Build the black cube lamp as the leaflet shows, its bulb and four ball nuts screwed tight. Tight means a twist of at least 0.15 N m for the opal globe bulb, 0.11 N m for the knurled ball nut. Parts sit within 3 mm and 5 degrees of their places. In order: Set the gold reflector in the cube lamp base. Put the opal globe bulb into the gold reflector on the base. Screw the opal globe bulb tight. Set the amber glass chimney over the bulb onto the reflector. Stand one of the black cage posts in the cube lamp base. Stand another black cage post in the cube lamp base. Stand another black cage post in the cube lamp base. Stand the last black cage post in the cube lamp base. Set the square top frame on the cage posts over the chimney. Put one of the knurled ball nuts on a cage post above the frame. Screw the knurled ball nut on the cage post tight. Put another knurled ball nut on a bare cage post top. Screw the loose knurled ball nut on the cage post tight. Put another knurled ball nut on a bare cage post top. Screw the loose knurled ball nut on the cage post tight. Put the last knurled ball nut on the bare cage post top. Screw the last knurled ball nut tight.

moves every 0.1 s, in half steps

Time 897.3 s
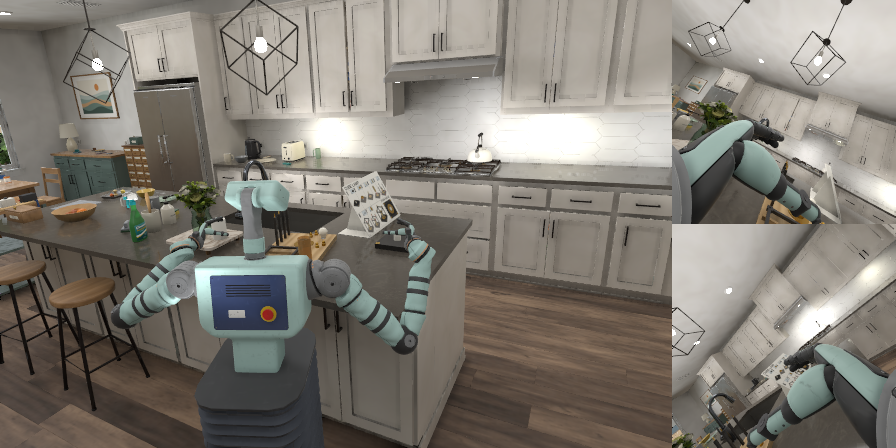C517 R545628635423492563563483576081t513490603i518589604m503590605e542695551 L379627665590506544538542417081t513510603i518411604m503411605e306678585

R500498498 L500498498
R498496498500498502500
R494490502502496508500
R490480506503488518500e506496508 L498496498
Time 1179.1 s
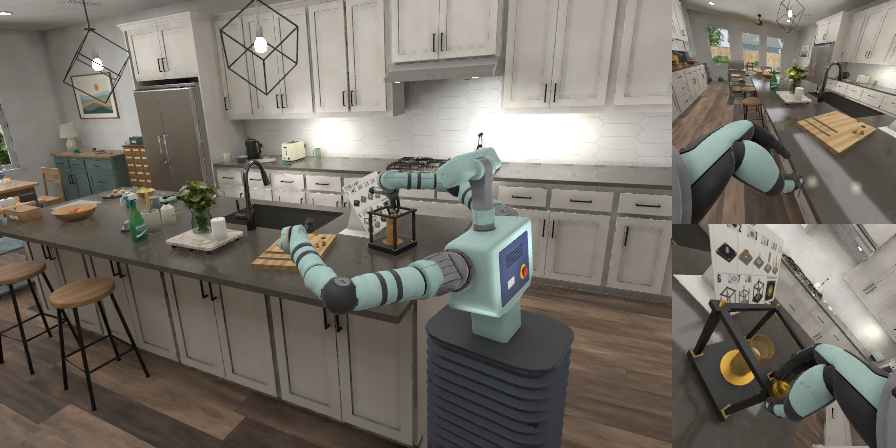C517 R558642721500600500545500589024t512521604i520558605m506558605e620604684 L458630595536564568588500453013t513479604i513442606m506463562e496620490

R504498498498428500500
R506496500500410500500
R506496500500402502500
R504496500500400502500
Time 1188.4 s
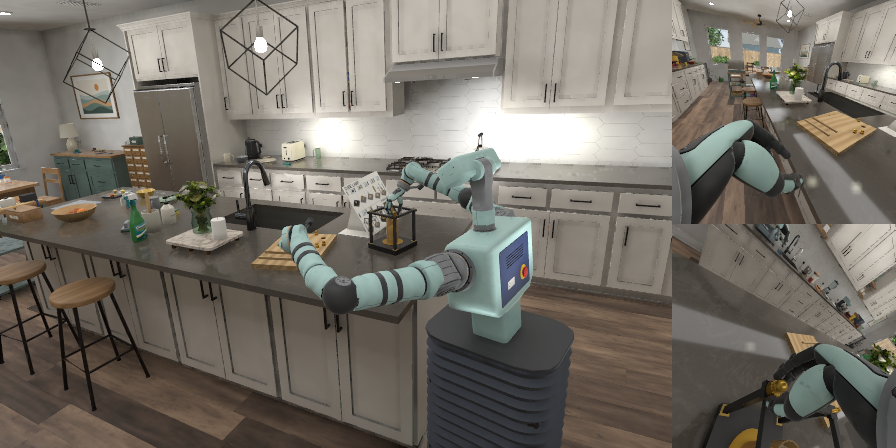C517 R558642722500600500409500458019t512523604i520555605m506555605e631620689 L459630595536564568588500453013t513479604i513442606m506463562e496621490

R500496496500452500500t500503501m500497501
R502496496500486500500t501500500m499500500
R504498496502510498500t501505499i499497499m499498499
R506498498500540498500t501509497i499496498m500497498e542520510
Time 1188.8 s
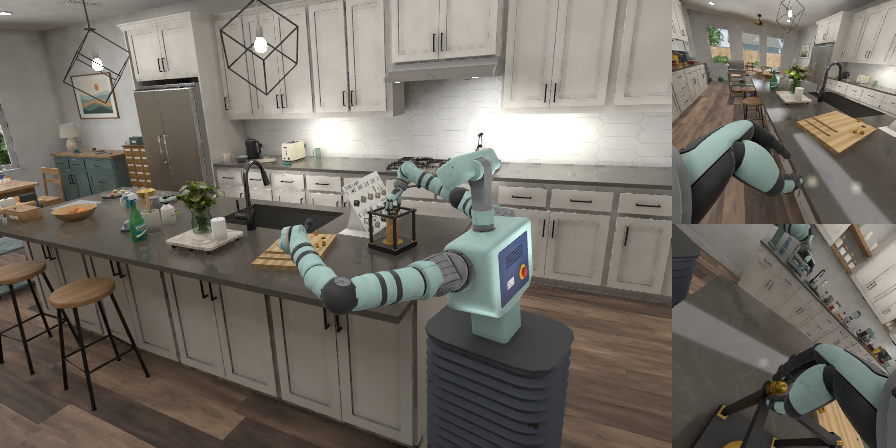C517 R558642721500600500418500443016t513525604i520552605m505553605e624619688 L458630595536564568588500453013t513479604i513442606m506463562e496620490

R504496498500574500500t500504499i499498499m500499499
R504496498500594500500t500505498i500496499m500497499
R502496498500600502500t501506498m500496499
R502496496500600502500t502508498i499495499m500495499
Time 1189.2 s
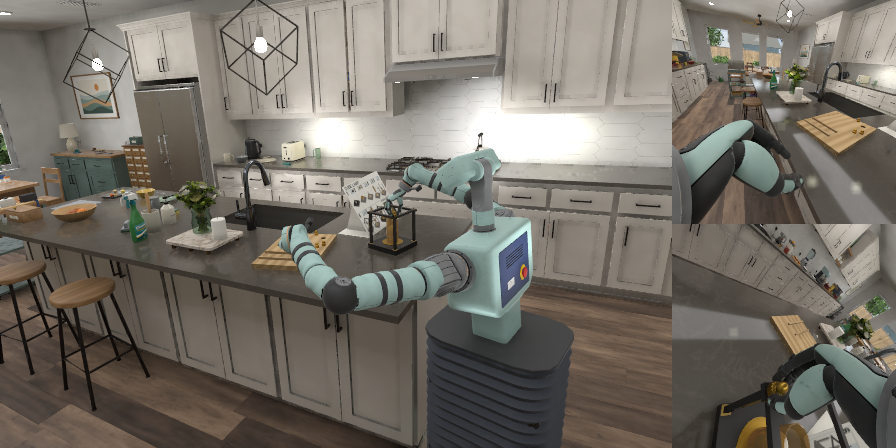C517 R558642721501600500400501503013t512526603i520551605m505552605e642621689 L459630595536564568588500453013t513479604i513442606m506463562e496621490

R500496496500600502500t502509498
R500496498500600502500t502510497i499495498m500495498
R500496498500600502500
R500496498500602502500
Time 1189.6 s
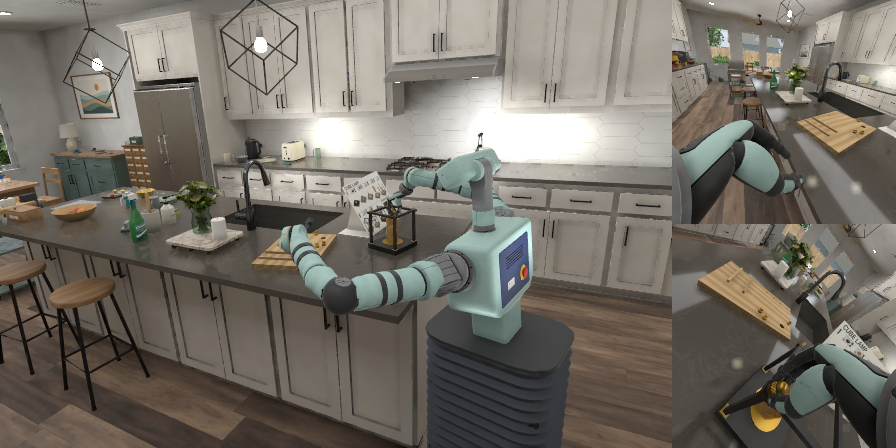C517 R558642721501600500429501571012t512527604i520551605m505552605e646614688 L459630595536564568588500453013t513479604i513442606m506463562e496621490

R500496498500602500500i499495499
R500496498500600500500
R500496498500602500500
R500498498500602498500
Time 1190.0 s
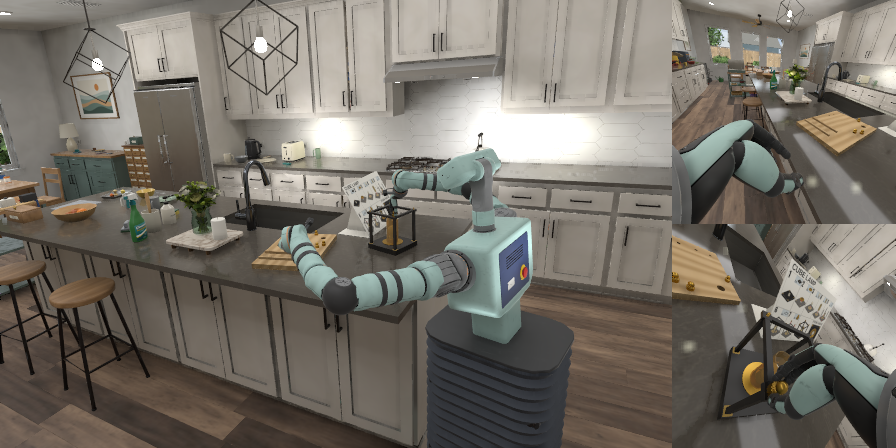C517 R558642721499600499498501600012t512527603i521551605m505552605e633608687 L459630595536564568588500453013t513479604i513442606m506463562e496621490

R500498498500600498500e407456474 Le498500504
R502496498502582498500t502505499i499498499m500498499
R502494498502548498500t501500500i500501500m500500501
R502496500502516498500t500499500m500501500
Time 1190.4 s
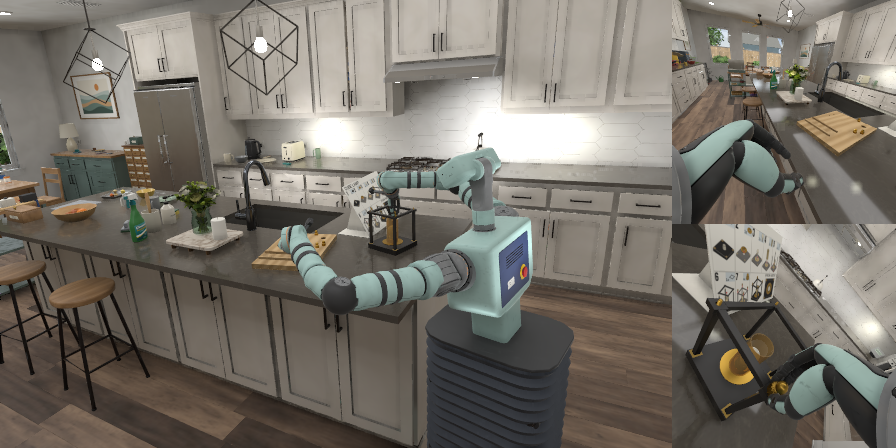C517 R558642721500600500553500585014t512526604i521551605m506552605e619601683 L458630595536564568588500453013t513479604i513442606m506463562e496620490

R504496500500490500500t500498500i500501500m500502500
R504498498500460500500t500498500i500502500m500502499
R504498498500428500500t500497500i500503500m500503500
R504496500500406500500i500503500
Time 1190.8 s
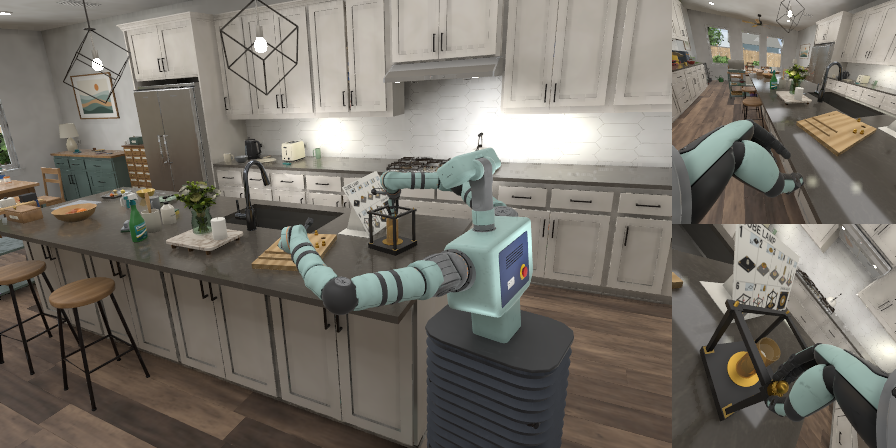C517 R558642721500600500527500596019t511523604i521554605m506555605e626604685 L458630595536564568588500453013t513479604i513442606m506463562e496620490

R506496500500400500500t500499500i500504500m500502500
R506498500500400502500t501499500m500502500
R504496500500400502500
R502496500500398502500
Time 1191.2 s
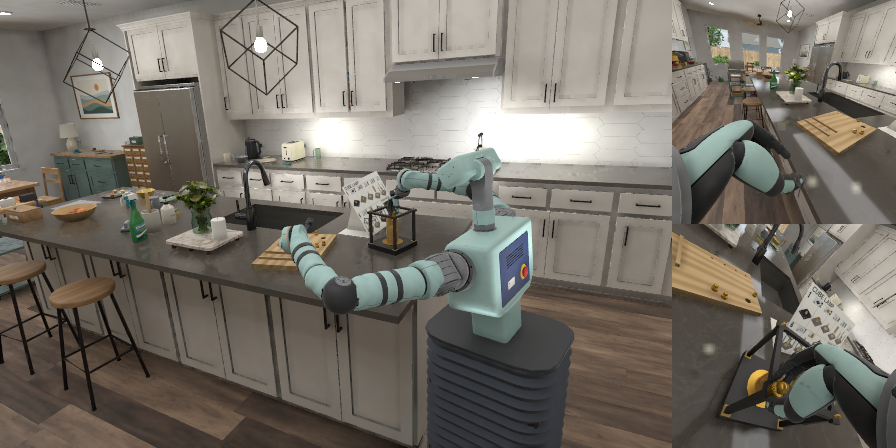C517 R558642721501600500454500589023t512522604i521557605m505557605e642611688 L459630595536564568588500453013t513479604i513442606m506463562e496620490

R502498500500398502500t501499500i499501500
R502496500500400502500t500499501
R504496502500400502500t500499501
R502498502500400502500
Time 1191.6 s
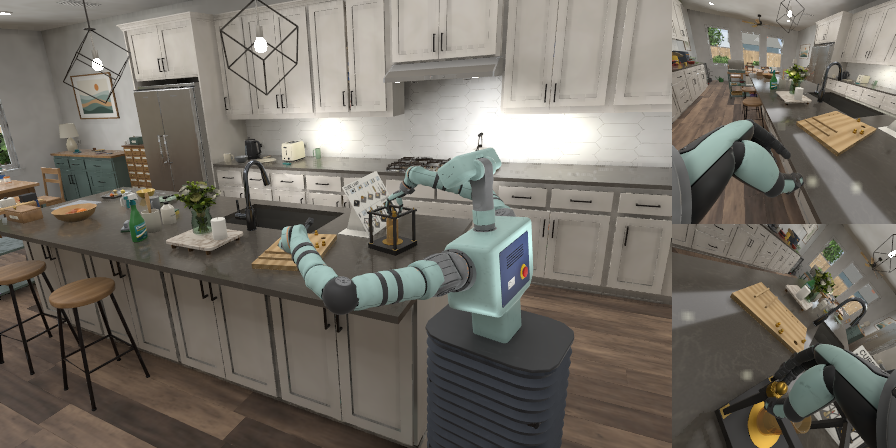C517 R558642721501600500405501532025t512521604i520558605m505558605e646617689 L459630595536564568588500453013t513479604i513442606m506463562e496620490

R500498500500400500500
R500498498500400500500t500506500i500496500m500496500
R502498498500400500500
R502498496500418500500i500495500m500496500
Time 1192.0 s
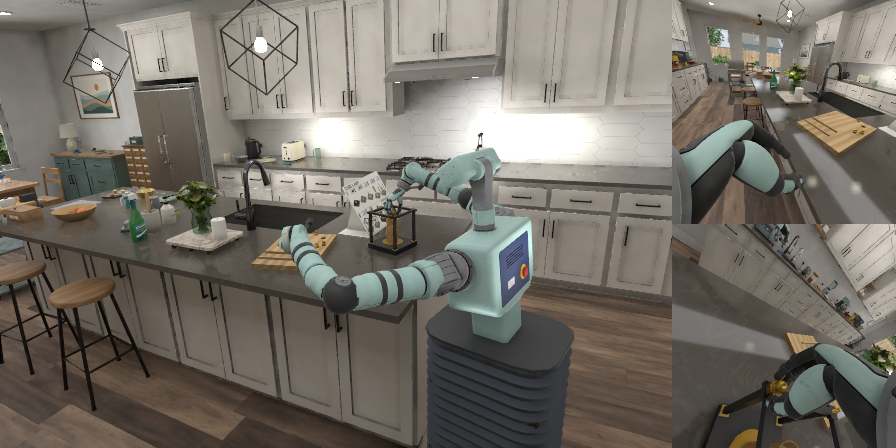C517 R558642722500600500409500458018t512524605i520556605m505555605e631620689 L459630595536564568588500453013t513479604i513442606m506463562e496620490

R500498496500452500500i500499500m499500500
R502496496502486498500t501506498i500498499m500498499
R504496496502510498500t501510497i500496499m500496499
R504496498500540498500t501511496i499495498m500495498
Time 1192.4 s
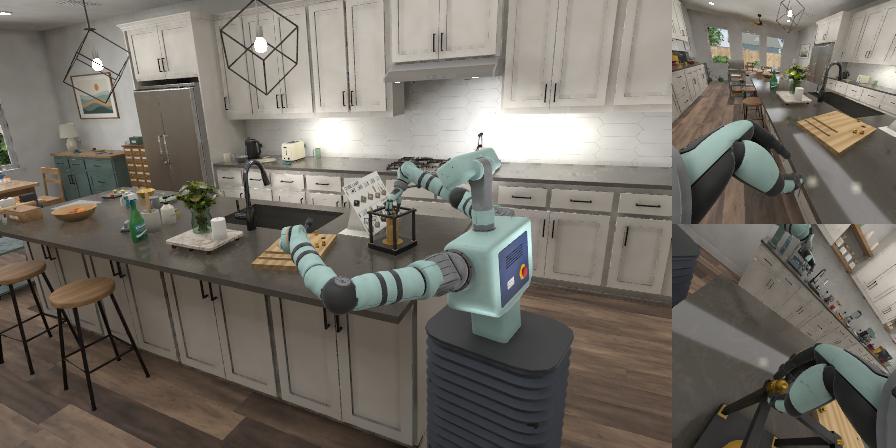C517 R558642721500600500418500443014t513527604i520554605m505554605e624619687 L458630595536564568588500453013t513479604i513442606m506463562e496620490

R504496500500574500500t501510497i499494499
R504496498500594500500m500495498
R504496496500600502500t502510497
R502496496500600502500
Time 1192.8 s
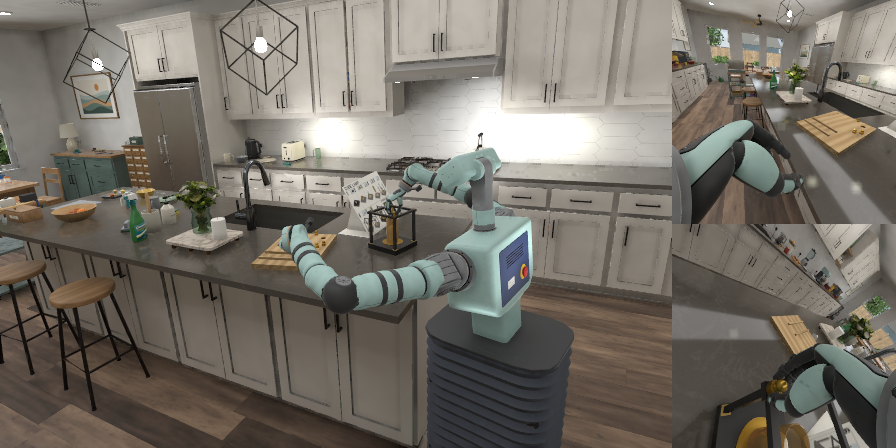C517 R558642721501600500400501503013t512528604i520553605m505553604e642620689 L459630595536564568588500453013t513479604i513442606m506463562e496620490

R500496496500600502500
R500496496500602502500
R500496498500602502500
R500496498500600502500
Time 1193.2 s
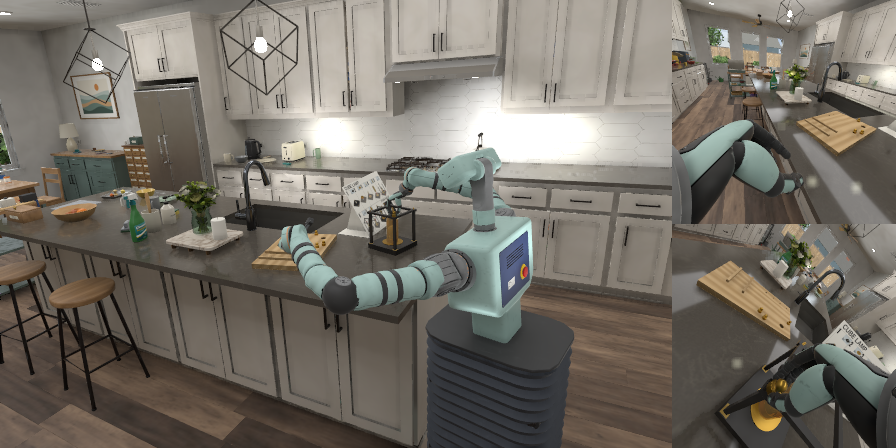C517 R558642721500600500430501571013t512528604i520553605m506553604e646614688 L459630595536564568588500453013t513479604i513442606m506463562e496620490

R500496498500600500500
R500496498500602500500
R500496500500602500500
R500496500500602498500
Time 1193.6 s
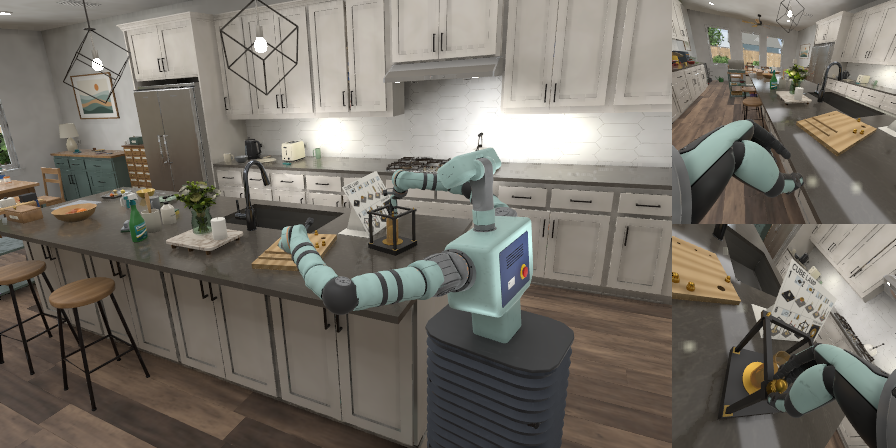C517 R558642721499600499498501600013t512528604i520553605m506552604e633608687 L459630595536564568588500453013t513479604i513442606m506463562e496620490

R500498498500602498500
R502496498502582498500t501505498i500497499m500498499
R502494500502548498500t500499500i500500501m500500501
R502496500502520498500i500501500m500501500
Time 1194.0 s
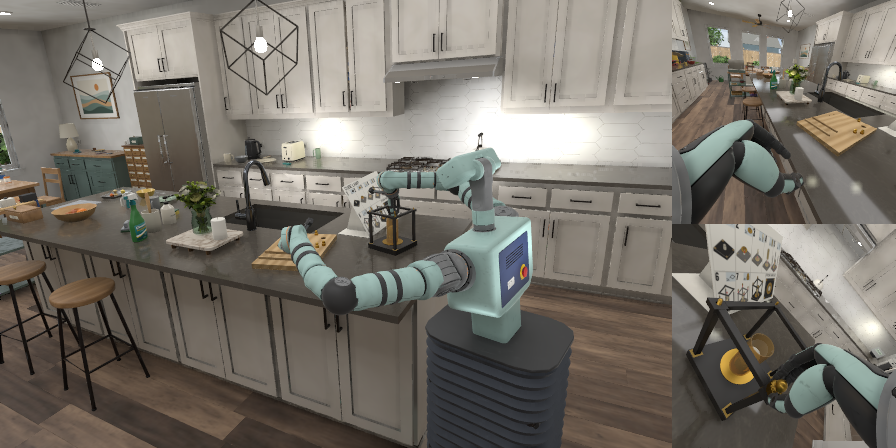C517 R558642721499600500553501585015t512526604i520553605m506553604e619602683 L458630595536564568588500453013t513479604i513442606m506463562e496620490

Rt500499500i500502500m500502500
R506496498500502500500t500499500i500503500m500502500
Rt500498500i500503500m500503500
Rt500498500i500503500
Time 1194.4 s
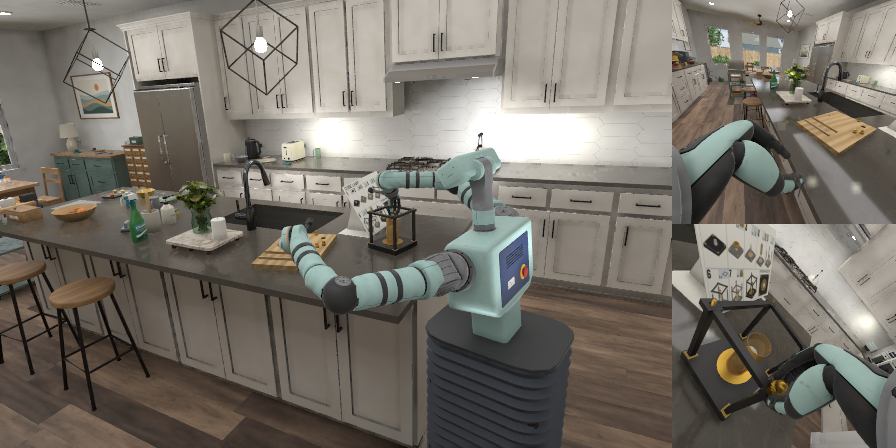C517 R558642721500600500556500583019t512525604i520556606m506555605e618601682 L459630595536564568588500453013t513479604i513442606m506463562e496620490

R502498500t501497500
Rt501497500m500501500
R502498500500494500500
R504498498500484500500m500501501
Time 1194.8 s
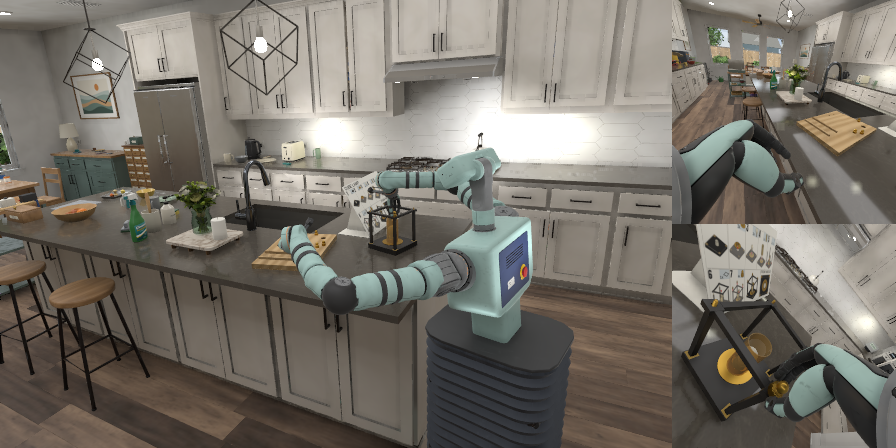C517 R558642721500600500554500584024t513521604i520558606m506557605e618601683 L458630595536564568588500453013t513479604i513442606m506463562e496620490

R504498498500460500500
R504498498500428500500
R504496500500408500500
R506496500500402502500
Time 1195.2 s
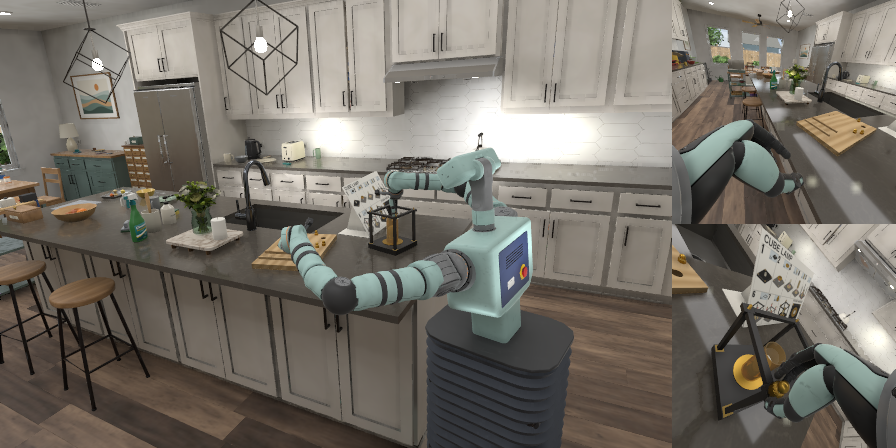C517 R558642721501600500509500600025t513521604i520558606m506558606e630607687 L458630595536564568588500453013t513479604i513442606m506463562e496620490

R504496500500402502500
R504496500500402502500
R502496500500400502500
R502498500500400502500
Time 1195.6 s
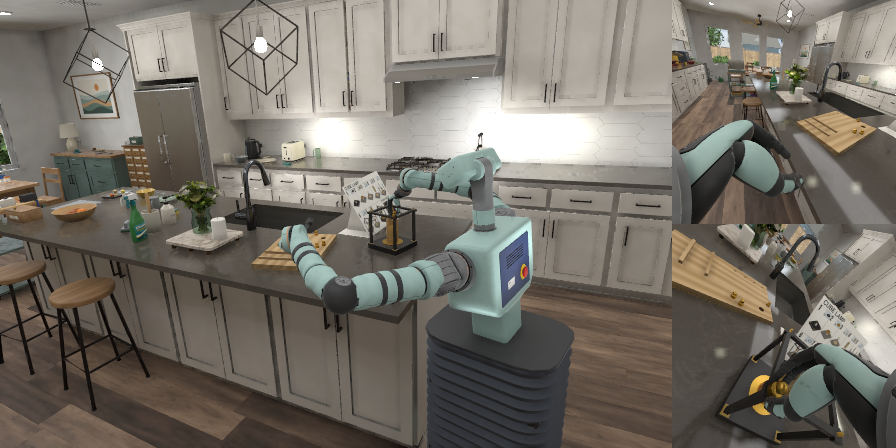C517 R558642721501600500439501579025t513521604i520558606m506558606e644614688 L459630595536564568588500453013t513479604i513442606m506463562e496620490

R502498500500402502500
R502496500500402502500
R502496500500402502500
R502498500500402500500
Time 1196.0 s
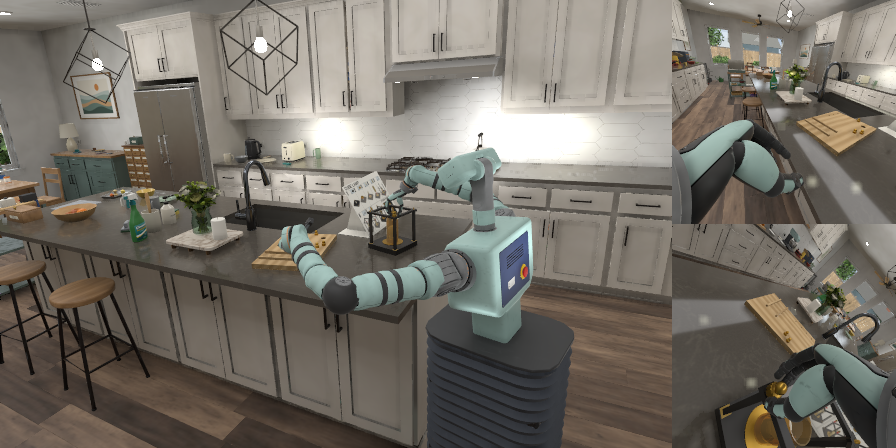C517 R558642721500600500401500517025t513521604i520558606m506558606e644619689 L459630595536564568588500453013t513479604i513442606m506463562e496620490

R502500500500402500500t500504501i500494500m500494500
R500498498500402500500
R500498496500420500500t500505500
R500496496500452500500t500504499i499497499m500497499
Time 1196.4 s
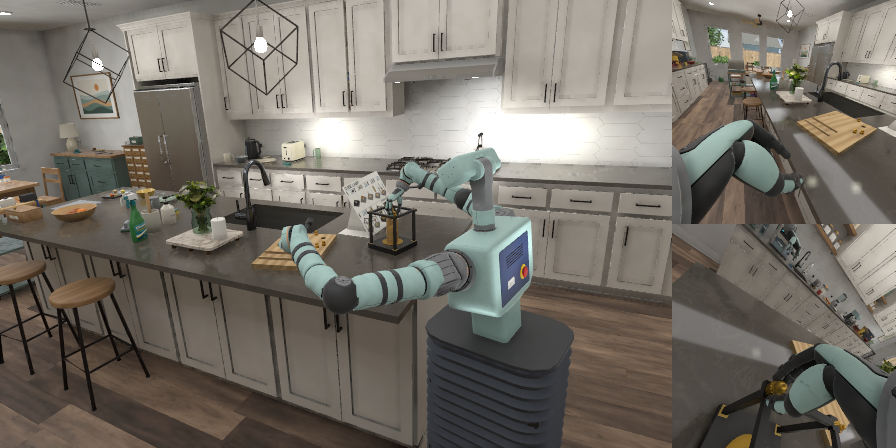C517 R558642721499600500413499450016t513524605i520553606m506553606e628620688 L459630596536564567588500453013t513479604i513442606m506463562e496620490

R502496496500486498500i500498500m500499500
R504496496502510498500
R506496498502540498500i500498500
R504496498500574500500t500503500
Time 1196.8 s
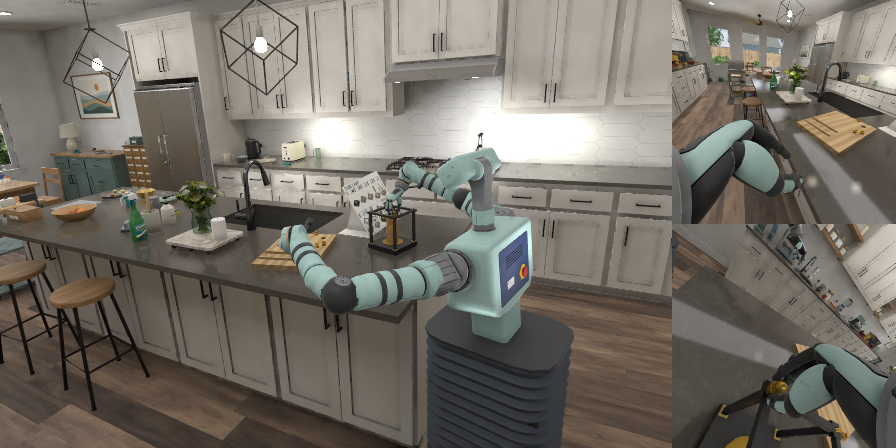C517 R558642721500600500410501456015t512525604i520553606m506552606e630621688 L459630595536564568588500453013t513479604i513442606m506463562e496620490

R504496498500594500500i499498499e586494506
R502496498500600502500m499499499
R500496496500600502500t501504500
R500496496500600502500t502504499i500498499
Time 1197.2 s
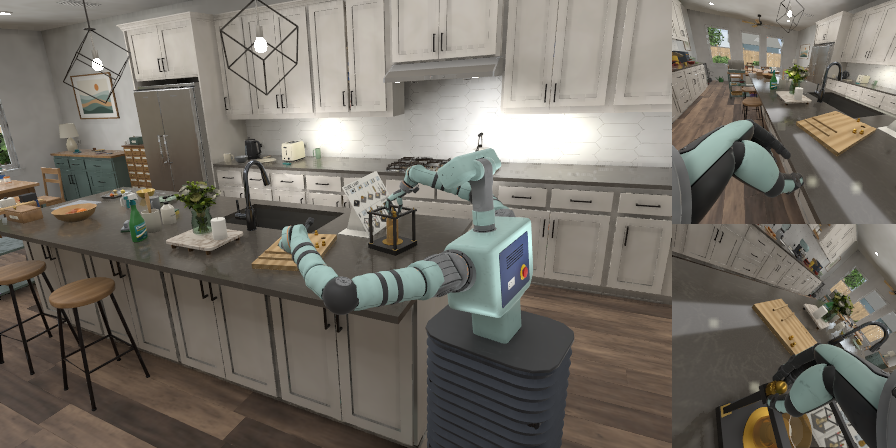C517 R558642721501600500404501527015t511525605i520553606m505552605e645617689 L459630595536564568588500453013t513479604i513442606m506463562e496621490

R500498498500600502500
R500496498500600502500
R500496498500602502500
R500498498500602500500t503504499i499497499
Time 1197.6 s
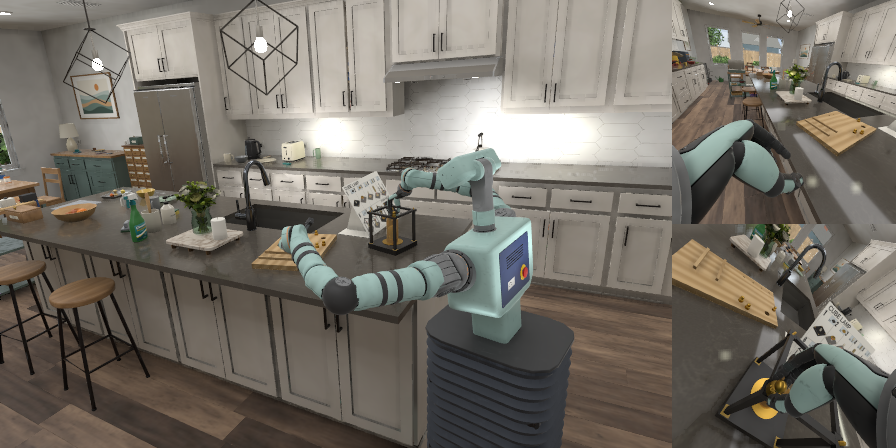C517 R558642721500600499449501586014t512526605i520553605m505552605e643611688 L459630595536564568588500453013t513479604i513442606m506463562e496621490

R500496498500602500500m501499499
R500496498502602498500
R500498498502600498500m501499500
R500496500502600498500
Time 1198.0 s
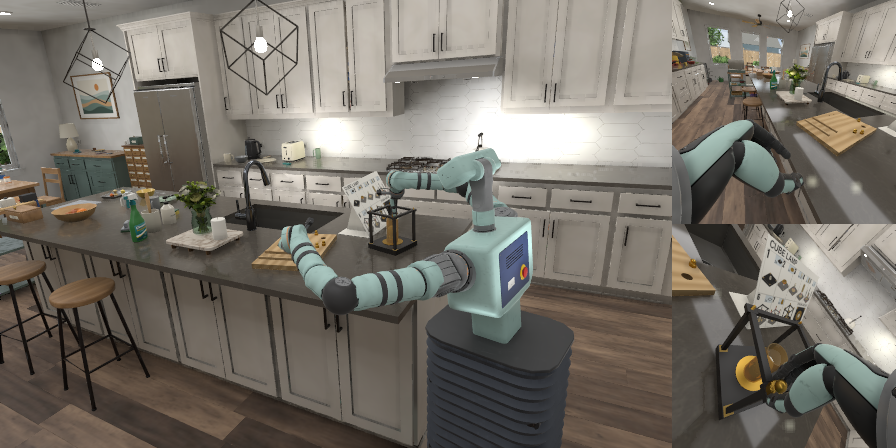C517 R558642721499600499522501598014t513526605i520553605m506552605e628605686 L459630595536564568588500453013t513479604i513442606m506463562e496621490

R502496500502582498500t502498499i500503499m500506500
R502496498502548498500t502497499i500504500m500507500
Rt502496499i500505500m500507500e479484487
R506494500500490500500t500496500m500503500
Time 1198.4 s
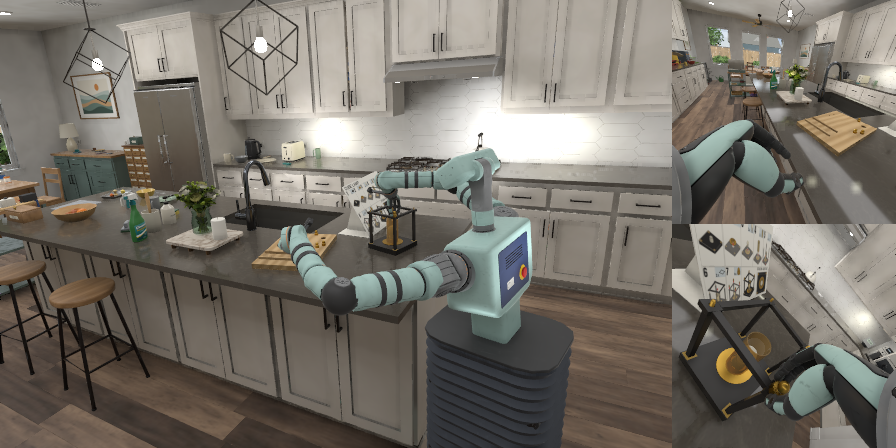C517 R557642721500600500558500581021t514523604i520556605m506558605e617600682 L458630595536564568588500453013t513479604i513442606m506463562e496621490

R506496500500460500500t499497500m499500500
R504498500500428500500t498498501
R504498500500406500500
R504496500500400502500
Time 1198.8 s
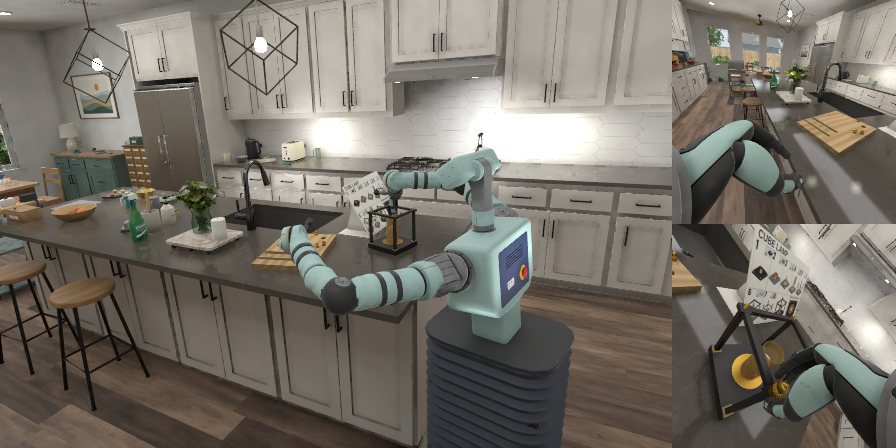C517 R558642721501600500513500599026t513520604i520558605m505558605e629604686 L459630595536564568588500453013t513479604i513442606m506463562e496621490

R504496500500400502500
R504496500500398500500
R504496500500398500500
R504498500500400502500
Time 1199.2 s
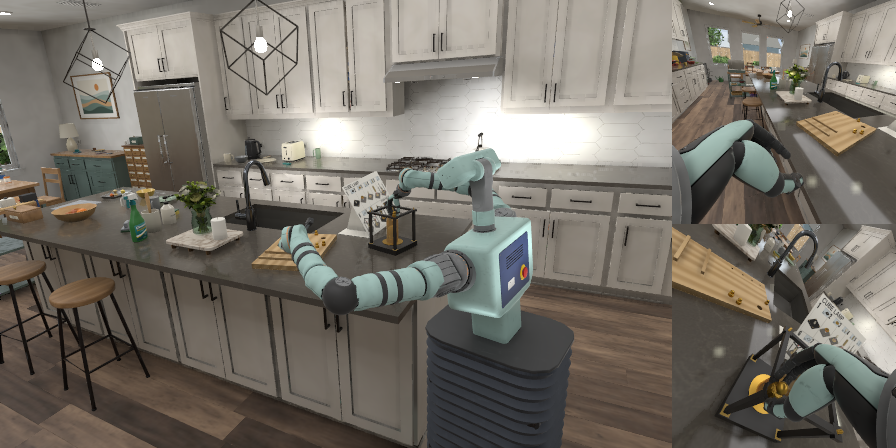C517 R558642721501600500441501581026t513520605i520558605m505558605e644611688 L459630595536564568588500453013t513479604i513442606m506463562e496621490

R504498500500400502500
R502496500500400502500
R502496500498400502500
R502498500498398502500
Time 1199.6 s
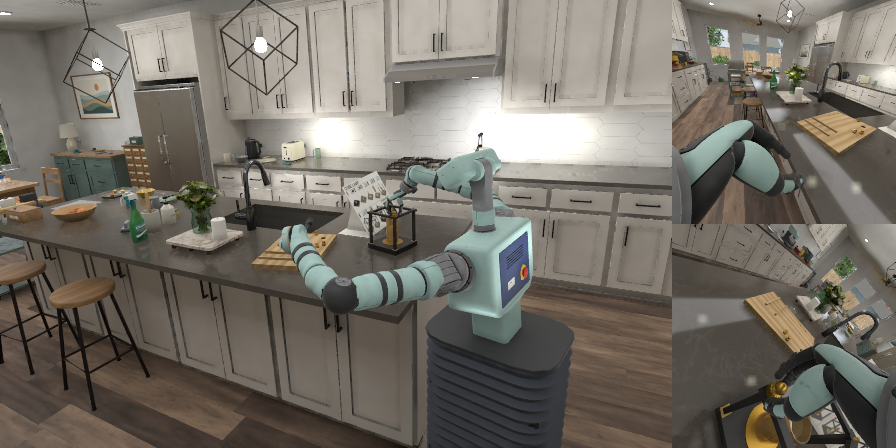C517 R558642721501600500402501518026t513520605i520558605m505558605e645617689 L459630595536564568588500453013t513479604i513442606m506463562e496621490

R500498500500400502500t500506500i500496500m500496500
R500498500500400500500
R500498498500418500500m500496500
R500498496500452500500t500501500
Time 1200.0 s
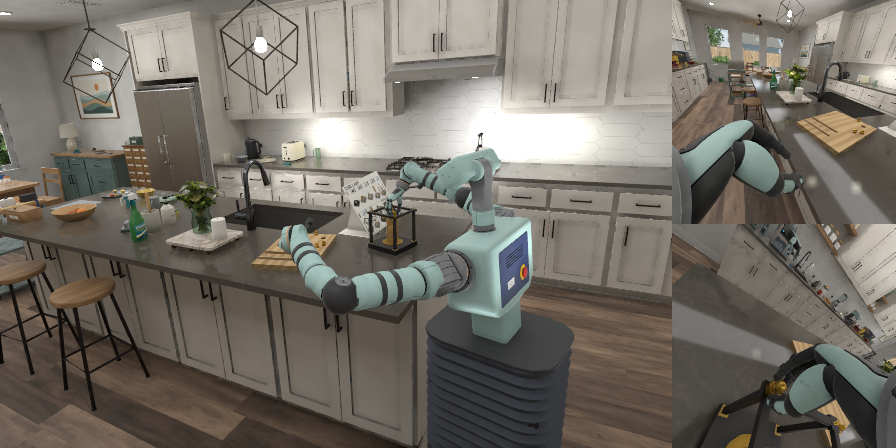C517 R558642722499600500413499450017t513525605i520555605m505555605e628619688 L459630596536564567588500453013t513479604i513442606m506463562e496621490

R502498494500486498500t500504499i500499500
R504496496502510498500t501509497i499497499m500497499
R504496498502540498500t501512496i499495499m500496498
R504496498500574500500t501508498
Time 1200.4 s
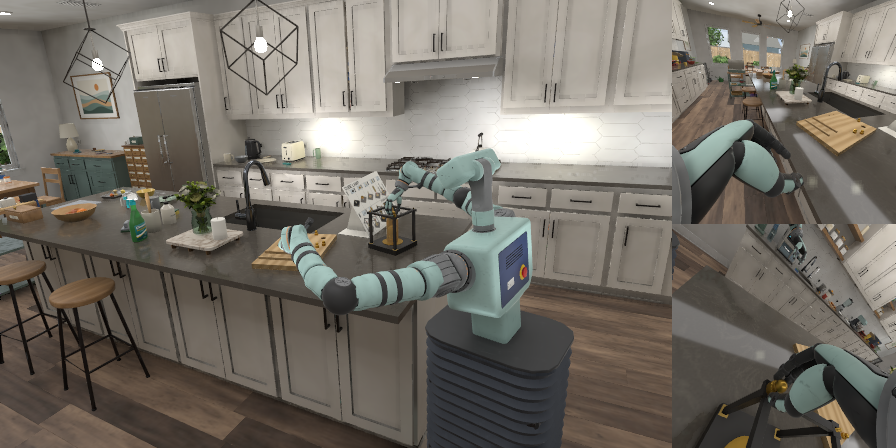C517 R558642721501600501410501456013t512528604i520555605m505553605e630619689 L459630595536564568588500453013t513479604i513442606m506463562e496621490

R504496498500594502500t501508498i499494499m500496499
R504496498500600502500t502509498m500496499
R502496496498602502500t502510497
R500496496500600502500t503511497i499494498m500496499
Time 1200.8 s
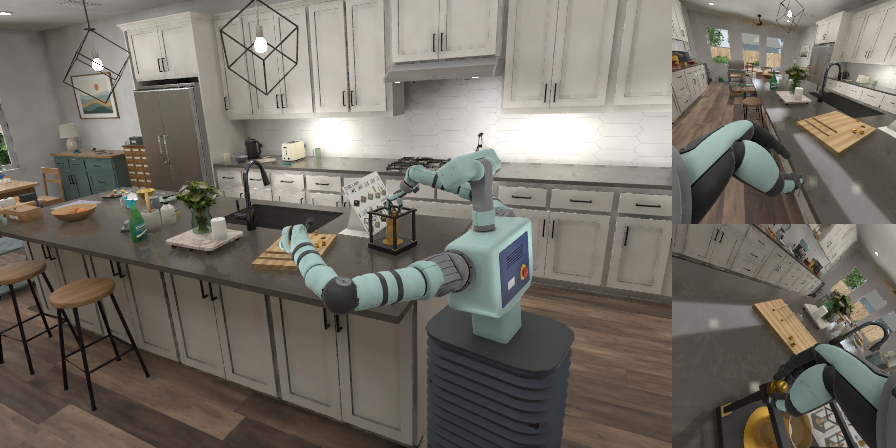C517 R558642721501600500404501527013t512528604i520554605m505552605e646617689 L459630595536564568588500453013t513479604i513442606m506463562e496621490

R498498498500600502500
R500498498500600502500
R500496498500600500500t503510497
R500498498500602500500t503509498i500495499
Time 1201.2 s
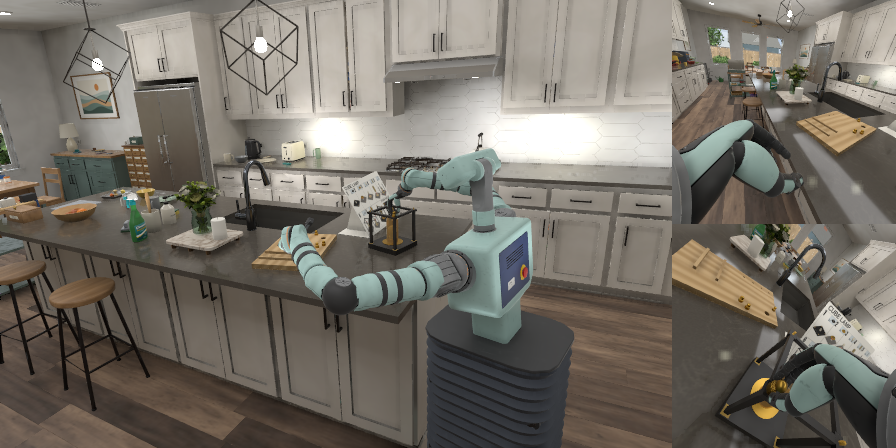C517 R558642721500600499448501586012t512528604i520554605m505552605e643610688 L459630595536564568588500453013t513479604i513442606m506463562e496621490

R500498498500602500500m500497499e428466493 Le498502502
R500498498500602498500
R500498500500602498500t503508498i499496499
R500498500502600498500t503506498i499497499m500498499
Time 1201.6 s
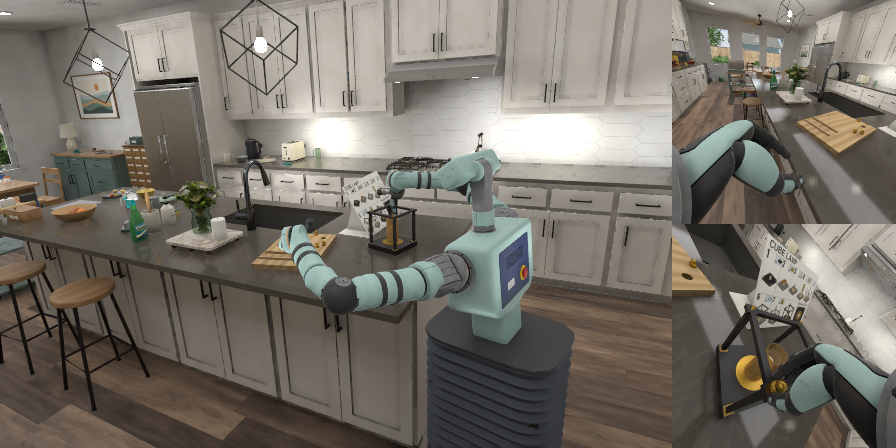C517 R558642721499600499522501598012t511528604i520553605m505552605e628603685 L459630595536564568588500453013t513479604i513442606m506463562e496621490

R500496500502582498500t502503500i500499500m500499500
R502496500502548498500t501500500i501500500m500499500
R504496500500520498500t502499500i500501500m500500499
Rt502499500i500502500m500501500
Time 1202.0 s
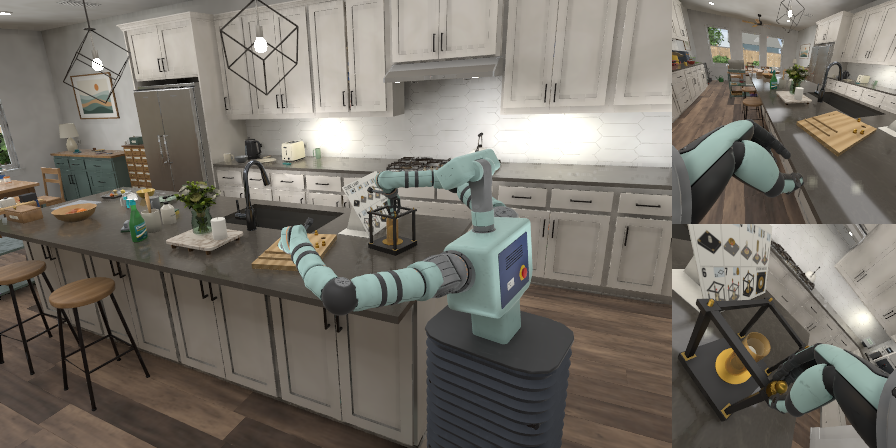C517 R558642721500600500559500581015t510526605i521554605m505554605e617599681 L458630595536564568588500453013t513479604i513442606m506463562e496621490

R502498498500502500500t502499500i500503500m500502500
R502498498t501498500i500504500m500502500
Rt501495500m500504500
hold
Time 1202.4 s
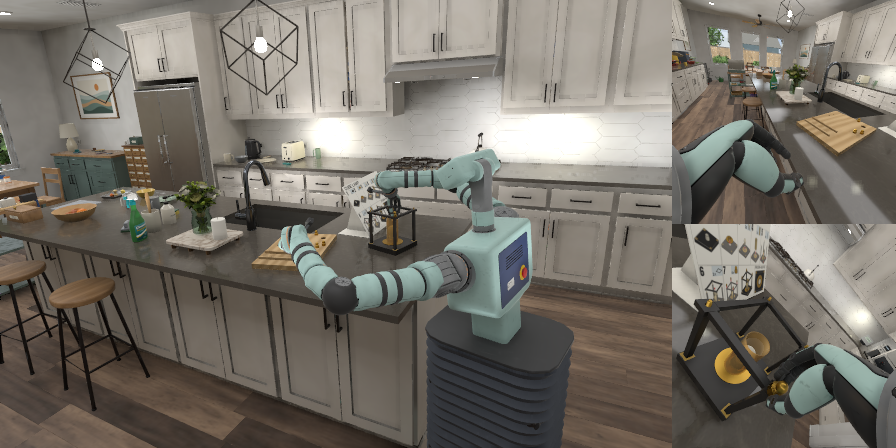C517 R558642721500600500560500580021t512523605i521557605m505556605e616599681 L459630595536564568588500453013t513479604i513442606m506463562e496621490

Rm500502500
R504498500500494500500
R504498500500484500500
R504498498500462500500
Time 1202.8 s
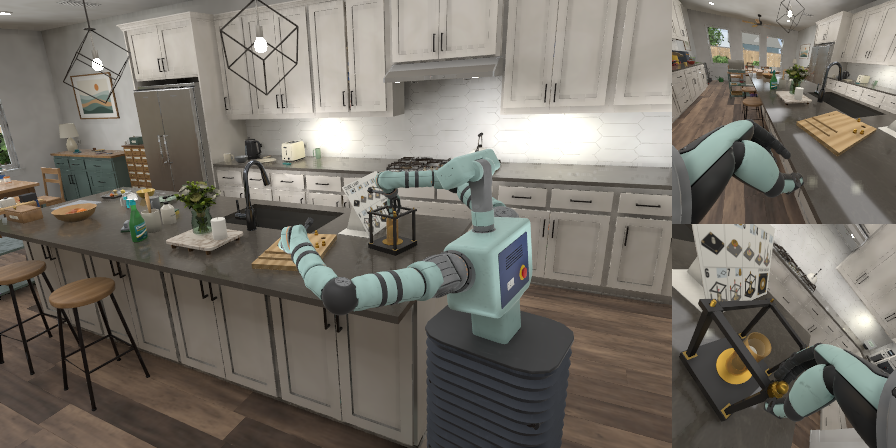C517 R558642721500600500555500584025t512520605i521558605m505558605e618600682 L458630595536564568588500453013t513479604i513442606m506463562e496621490

R504496498500434500500
R504496500500418502500t501506500i499495500m500495500
R504496500500412502500
R504496500502426500500t500506500i500495500m500495500
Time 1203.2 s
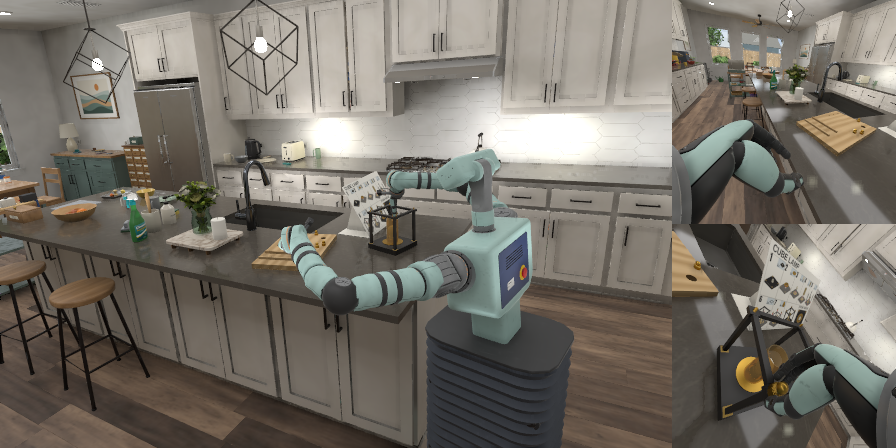C517 R558642721500600500501500600018t513524605i520555605m505555605e632605687 L459630595536564568588500453013t513479604i513442606m506463562e496621490

R504496500502456500500t500502500i500499500m500499500
R502498498500480502500t500508498i500497499m500497499
Rt501516494i499493498m500493497
R502498500498506500500t502523490i498490496m499489495
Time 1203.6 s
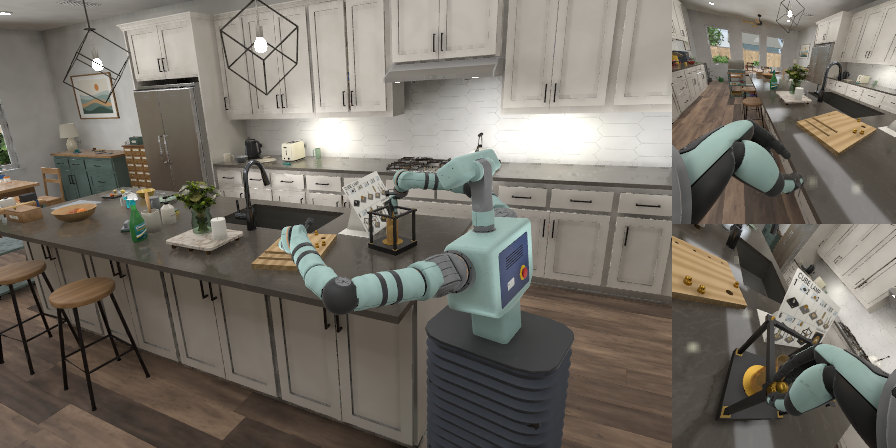C517 R558642721500600501480499598013t513528604i520552605m506553605e637608687 L459630595536564568588500453013t513479604i513442606m506463562e496621490

R502498500498520500500t502520491
R502496500500528500500t501520492i498490497m499488495
R502496498500530500500
R502496498500530500500i499491497
